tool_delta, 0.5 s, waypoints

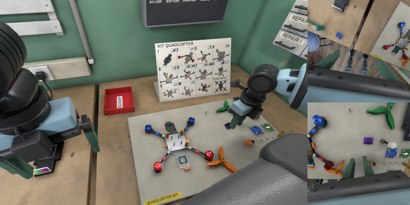R 321 452 362, -1 100 0, 88 1 48, 24. L -176 273 135, 0 100 0, 91 0 42, 110. Base. Head -25 43. Camera 1370, 0 68 73, 100 0 0

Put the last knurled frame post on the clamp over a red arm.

R430628501500500429500 L500500500 B500500500
